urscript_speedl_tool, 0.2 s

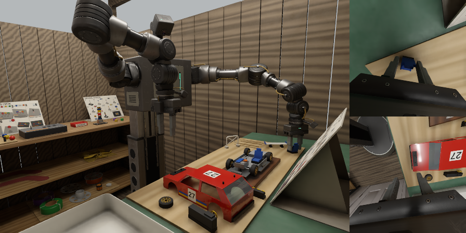R -35 170 732, 0 100 0, 75 0 -66, 47. L 602 336 997, 0 100 0, -97 0 -24, 45. Base. Camera 1215, 0 16 99, 100 3 0

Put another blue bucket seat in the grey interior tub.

speedl(in_tool([0.000, 0.000, 0.000, 0.00, 0.00, 0.00]), a=5) # right
rq_move(145) # right
speedl(in_tool([-0.001, -0.001, 0.002, 0.00, 0.02, -0.02]), a=5) # left
rq_move(150) # left
set_base([0.000, 0.000, 0.00])
